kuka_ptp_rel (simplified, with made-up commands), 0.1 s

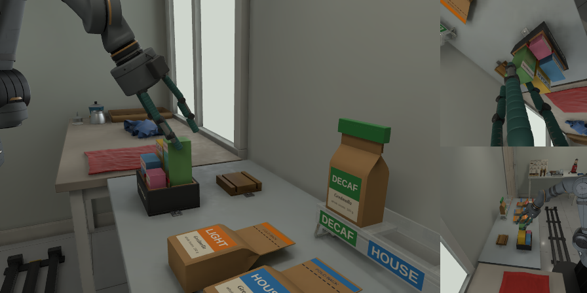R joints -42 80 11 118 26 37 15, 555 -80 949, 50 0 -87, -87 0 -50, 61. Torso joints 674. Base. Camera 365 -765 1113, 38 89 -26, 92 -39 0

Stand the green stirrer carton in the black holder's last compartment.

PTP_REL {A1 0.59, A2 -0.17, A3 -1.79, A4 -0.48, A5 -2.20, A6 2.42, A7 0.97}
GRIP(87.0)
